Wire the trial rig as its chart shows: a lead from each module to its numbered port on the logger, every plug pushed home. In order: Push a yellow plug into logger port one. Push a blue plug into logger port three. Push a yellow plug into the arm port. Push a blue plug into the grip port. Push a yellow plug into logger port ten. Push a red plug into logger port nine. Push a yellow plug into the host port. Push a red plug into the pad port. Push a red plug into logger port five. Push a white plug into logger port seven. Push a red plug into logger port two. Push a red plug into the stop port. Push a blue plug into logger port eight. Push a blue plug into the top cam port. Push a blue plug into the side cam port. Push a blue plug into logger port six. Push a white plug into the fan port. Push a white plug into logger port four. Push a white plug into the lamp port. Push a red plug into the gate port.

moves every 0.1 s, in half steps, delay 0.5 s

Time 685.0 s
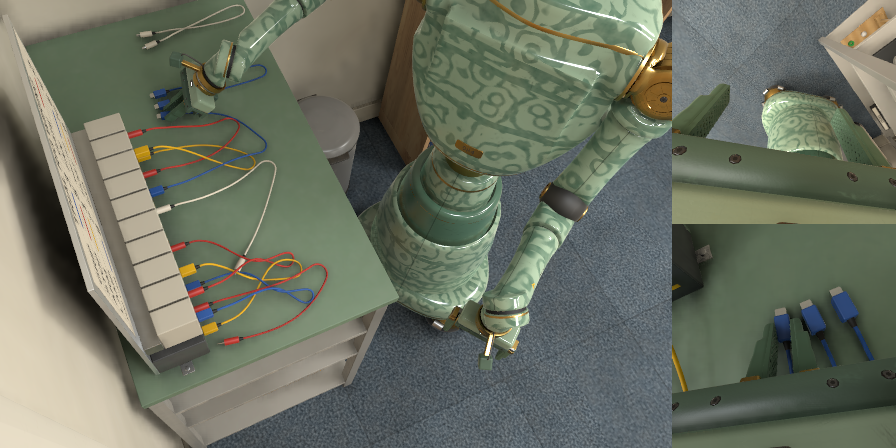C563 R426796462430569483479502598015e515747522 L595815338499600500414499551110e636768398

R512418449500496500500
R512412442500496500500
R514412441500496500500e457488477
R515418439500496500500e451486471
R516436432500496500500e450488463
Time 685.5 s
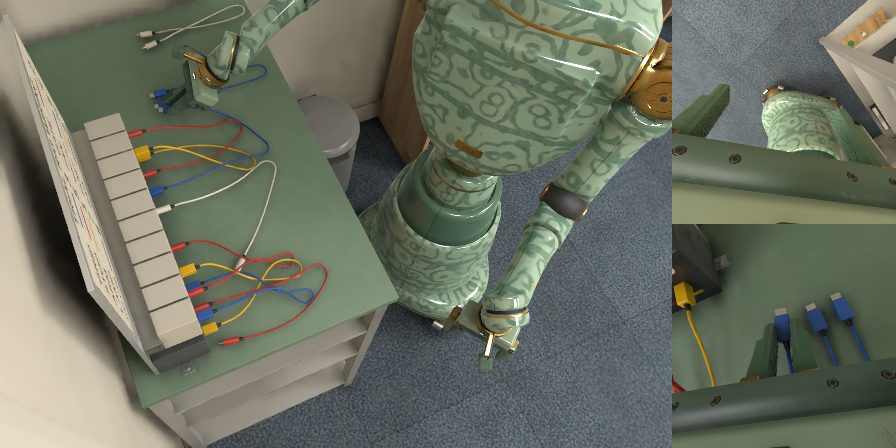C563 R430785458430570482477502597015e513744524 L595815338499600500414499551110e636769398

R518458423500494500500
R521476410500494500500
R526488401500492500500
R527494394499492502500
R528500393497492500500
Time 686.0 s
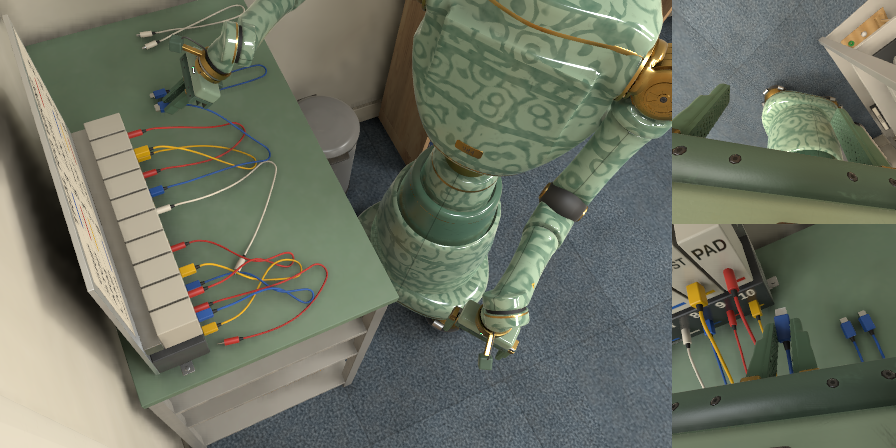C563 R434765442431570480474501596015e502741517 L595815338499600500414499551110e636769398

R528508393498490499500
R528512393500490500500
R528516393499492502500
R528516396497492500500
R527516400498492499500e508510420
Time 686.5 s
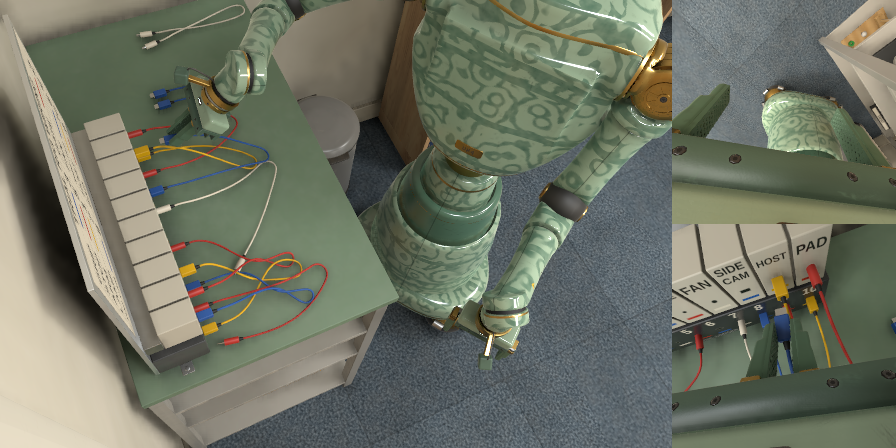C563 R440762417432570477468501595015e494745497 L595815338500600500414500551110e636769398

R525514411500492500500
R518510436
R508508460497496500500
R495504478
R485502487
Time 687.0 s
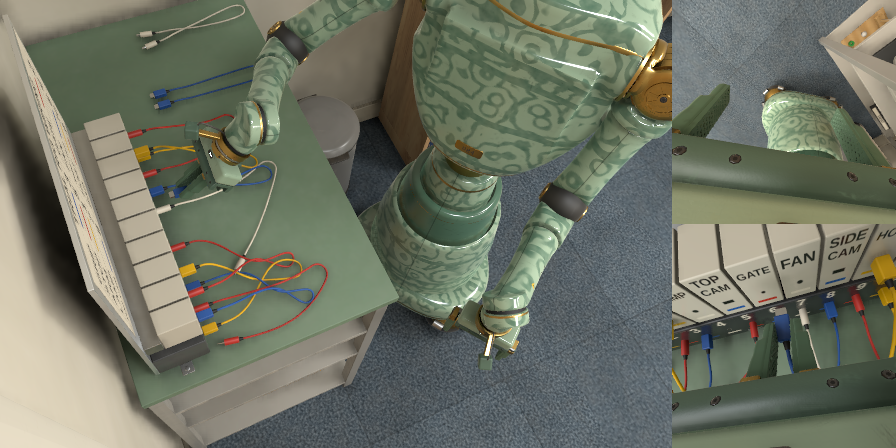C563 R447766390434570472462501593015e495751473 L595815338500600500414499551110e636769398

R487500494
hold
hold
hold
R496500499501500498500
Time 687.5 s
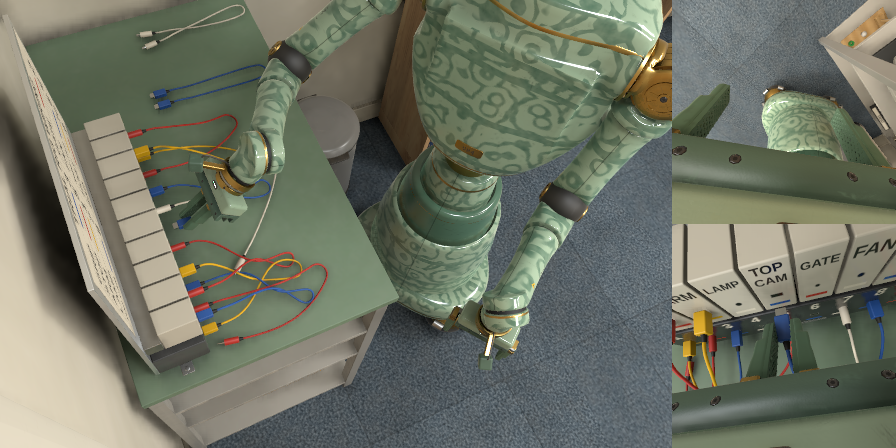C563 R448767380435569470460502592015e496751464 L595815338500600500414499551110e636769398

R491502495
R487500494
R485498493
R485498493500500500500
R484500494
R480500493
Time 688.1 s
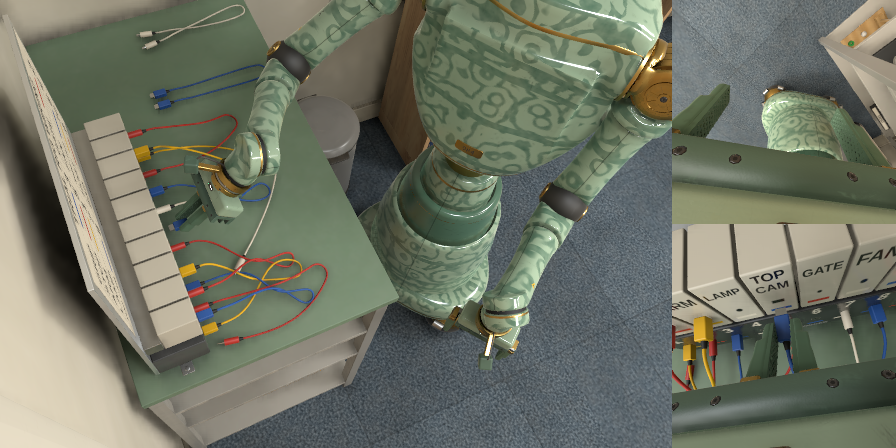C563 R446767379435570470460502591015e495750463 L595815338500600500414499551110e636769398

R478500492
R480500493
R487500497
R491500498
R496500499
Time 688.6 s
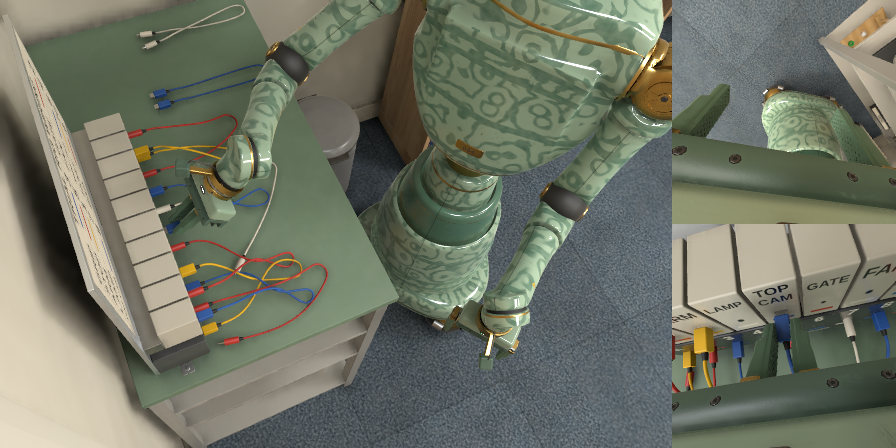C563 R444767378436571470460501591015e494748461 L595815338499600500414499551110e636769398

R500500503
R503500503
R505500504
hold
hold
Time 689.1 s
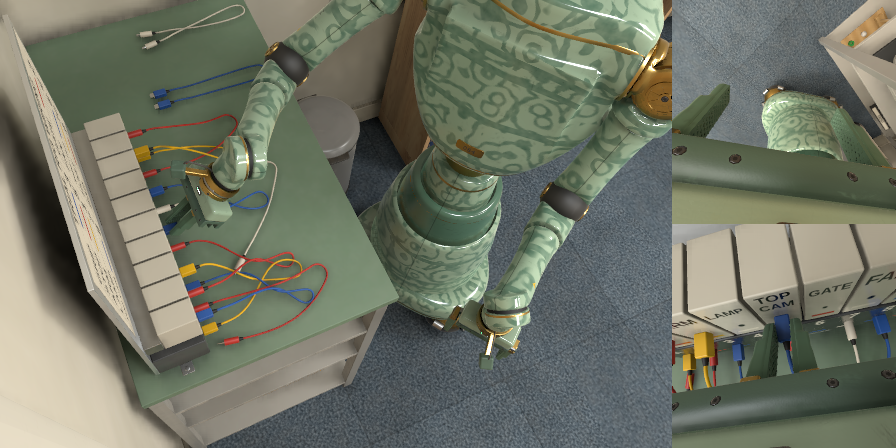C563 R443767377436571471460501591015e494748461 L595815338499600500414499551110e636769398

R503500503501500498510
R503500503501500498507
hold
hold
R503496500
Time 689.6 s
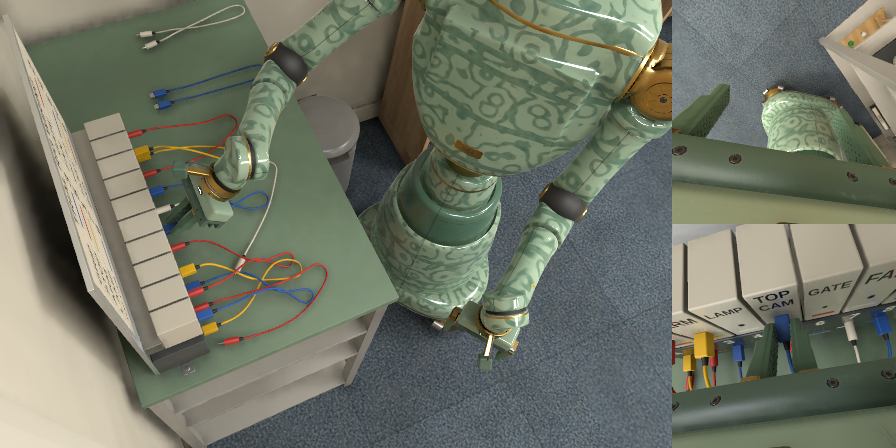C563 R443767377435570470459502591015e494749462 L595815338500600500414499551110e636769398

R507484504
R513472509
R511472515
R505482522e493498520
R498492540
R492496562
